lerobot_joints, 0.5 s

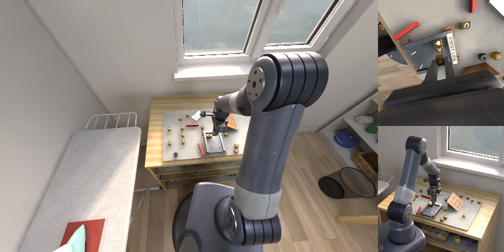R joints -19 37 99 0 43 -92, 444 132 83, -1 0 -100, 94 35 0, 19. Torso joints 509. Base. Head 15 55. Camera 11 173 724, 55 15 -82, 26 -97 0
{"j1.pos": -18.8, "j2.pos": 37.4, "j3.pos": 99.3, "j4.pos": 0.3, "j5.pos": 43.5, "j6.pos": -92.2, "grip.pos": 17, "t1.pos": 509.1, "forward.pos": 0.0, "left.pos": 0.0, "turn_left.pos": 0.0, "pan.pos": 14.9, "tilt.pos": 54.9}

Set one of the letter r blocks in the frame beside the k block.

{"j1.pos": -18.7, "j2.pos": 38.6, "j3.pos": 99.7, "j4.pos": 0.4, "j5.pos": 42.0, "j6.pos": -92.1, "grip.pos": 9, "t1.pos": 509.1, "forward.pos": 0.0, "left.pos": -0.1, "turn_left.pos": 0.0, "pan.pos": 14.9, "tilt.pos": 54.9}
